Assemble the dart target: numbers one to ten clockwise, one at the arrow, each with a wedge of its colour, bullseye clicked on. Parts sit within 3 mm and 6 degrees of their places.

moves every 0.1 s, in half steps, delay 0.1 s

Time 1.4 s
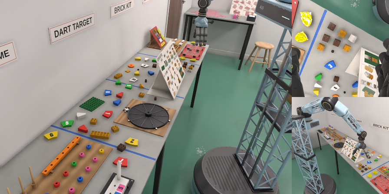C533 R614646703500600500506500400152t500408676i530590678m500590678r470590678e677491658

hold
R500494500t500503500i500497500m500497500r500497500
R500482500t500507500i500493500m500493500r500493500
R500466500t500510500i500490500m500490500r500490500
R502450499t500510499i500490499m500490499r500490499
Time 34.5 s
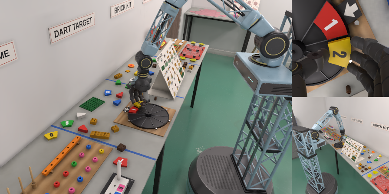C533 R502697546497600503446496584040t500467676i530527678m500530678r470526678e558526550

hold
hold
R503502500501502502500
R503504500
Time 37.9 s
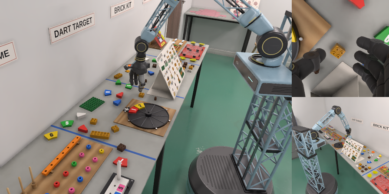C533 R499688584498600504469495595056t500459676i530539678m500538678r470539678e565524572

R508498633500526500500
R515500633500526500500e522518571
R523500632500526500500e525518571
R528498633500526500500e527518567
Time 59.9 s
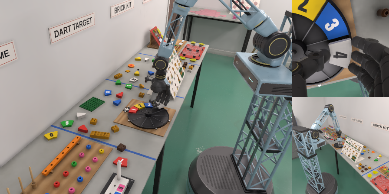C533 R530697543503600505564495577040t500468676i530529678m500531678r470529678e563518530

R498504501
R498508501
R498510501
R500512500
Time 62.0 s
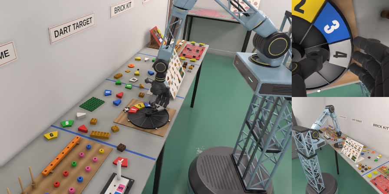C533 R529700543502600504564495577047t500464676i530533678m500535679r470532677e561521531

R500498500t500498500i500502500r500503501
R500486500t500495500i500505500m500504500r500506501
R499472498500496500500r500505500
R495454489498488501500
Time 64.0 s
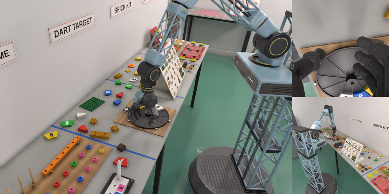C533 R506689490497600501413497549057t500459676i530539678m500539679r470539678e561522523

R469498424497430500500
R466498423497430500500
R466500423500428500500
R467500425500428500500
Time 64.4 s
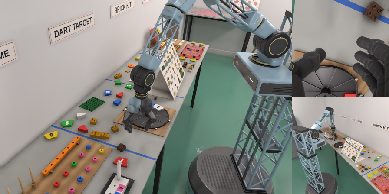C533 R499688475498600499400498501057t500459676i530539678m500539679r470539678e557529523

R467500425498430501500e474550499
R467500425498430501500e474554499
R467500425498430501500
R468500422500428500500
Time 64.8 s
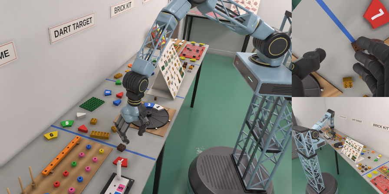C533 R493688459499600499412498452057t500459676i530539678m500539679r470539678e551539523

R468500422500428500500
R467504425500428500500
R468510429498432501500
R473522436500440503500
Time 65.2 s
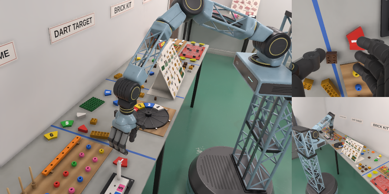C533 R486689444500600499446499416057t500459676i530539678m500539679r470539678e547552518

R479530451500454503500
R489532471498476501500e491546484
R497526492498492501500e493528500
R500514503
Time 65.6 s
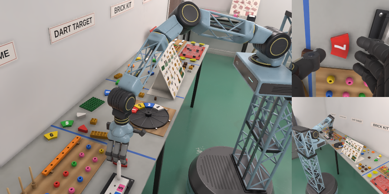C533 R482695435500600499471499404057t500459676i530539678m500539679r470539678e545564512

R501504502
hold
R500500500
hold
R499506498
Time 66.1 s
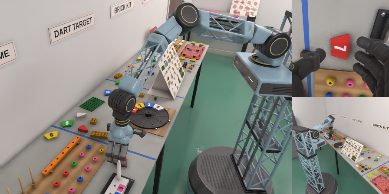C533 R482696435499600498471498404057t500459676i530539678m500539679r470539678e544565512

R499516498502500499500
R499530498
R500538497
R500534500
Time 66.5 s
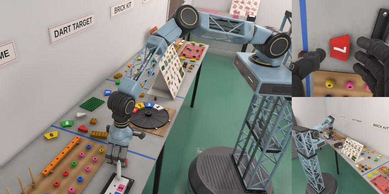C533 R482699435500600499471499404057t500459676i530539678m500539679r470539678e544568511

R500522500
R501512502
hold
hold
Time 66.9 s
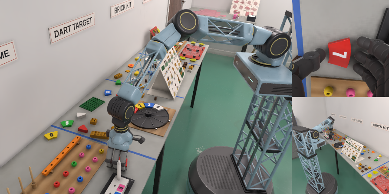C533 R482704435500600499471499404057t500459676i530539678m500539679r470539678e544571510

Rt500501500i500499500m500498500r500499500
Rt500504500i500496500m500495500r500496500
Rt500508500i500492500m500492500r500492500
Rt500511500i500490500m500489500r500489500
Rt500501500i500499500m500499500r500499500
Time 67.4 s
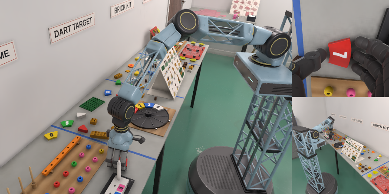C533 R482704435500600499471499404048t500462676i530534678m500534679r470534678e544571510

Rt500505499i500498499m500497499r500498499
Rt500506499i500498500m500497499r500498500
Rm500496499
Rr500497500
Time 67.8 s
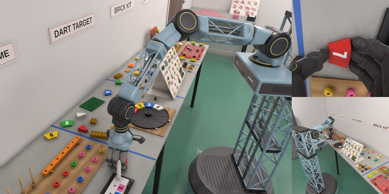C533 R482704435500600499471499404041t500467676i530530678m500531678r470530678e544571510

Ri500498499m500495499
hold
hold
R499490498i500499500
R500476500500498500500
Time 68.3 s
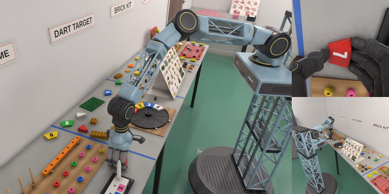C533 R482704435500600499471499404040t500467676i530528677m500531678r470529678e544571510

R504454505
R511440515500494500500
R525438541498486501500
R545450571498476501500e505426578
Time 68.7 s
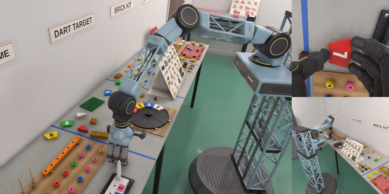C533 R483696436500600499473499404040t500468676i530528677m500531678r470529678e544565512

R560466595499468498500
R566480603499464498500
R568492609499462498500
R570496612499462498500e518450596
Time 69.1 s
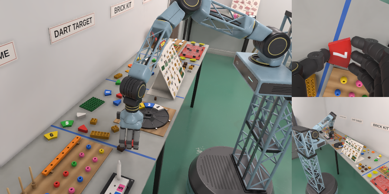C533 R493689453499600498493498400040t500468676i530528677m500531678r470529678e547549529

R571498614499462498500e520456599
R573500613499462498500e524460597
R572500611499462498500e527464592
R570502612500462497500e531468589
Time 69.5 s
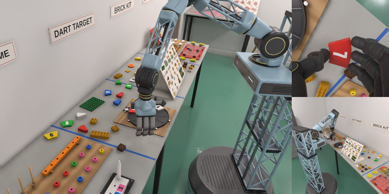C533 R508688475499600497520497402040t500468676i530528677m500531678r470529678e551539548

R569504611500462497500e531472586
R565512606502464499500e529480580
R555526586500470500500e518496559
R540538562499478498500
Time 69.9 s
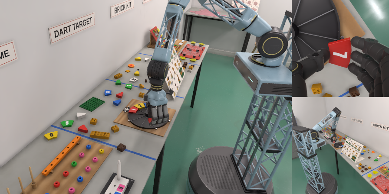C533 R522689497500600497545497411040t500468676i530528677m500531678r470529678e558533565

R521536532
R507528512502496499500
R501516502
hold
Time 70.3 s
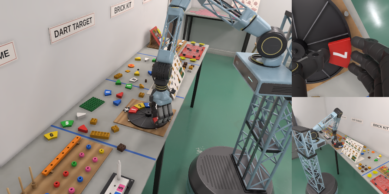C533 R528696506501600496554496416040t500468676i530528677m500531678r470529678e558535570

hold
hold
hold
hold
R500502500
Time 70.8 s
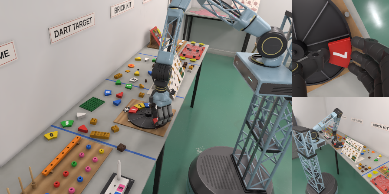C533 R528697505501600497554497416040t500468676i530528677m500531678r470529678e557535569

R499506498
R499510498
R500512500
R501512502
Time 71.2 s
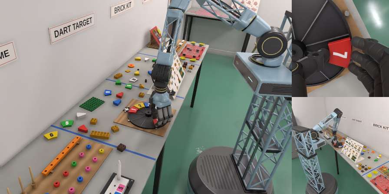C533 R527698505501600497554497416040t500468676i530528677m500531678r470529678e557536569

R500512500
R500510500
R500506500
hold
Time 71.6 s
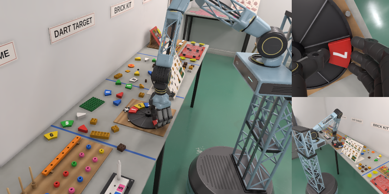C533 R527701505501600497554497416040t500468676i530528677m500531678r470528678e556538568

R500500500
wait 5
Rt500503500m500497500
R500498500t500501500m500499500
Rt500499500i500501500m500501500r500501500
hold
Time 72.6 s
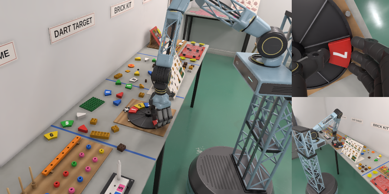C533 R527701505501600497554497416041t500467676i530528677m500531678r470528678e556538568

Rt500499500i500502500m500501500r500502500
Rt500498500i500502500m500501500r500502500
Rt500496500i500504500m500503500r500504500
Ri500504500r500504500
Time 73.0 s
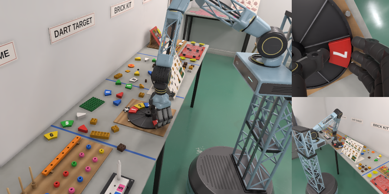C533 R527700505501600497554497416043t500466676i530530677m500532678r470530678e556538568

Ri500504500r500504500
hold
R500494500t500498499i500503500m500502499r500503500
R500484500t500496500i500505501m500504500r500505501
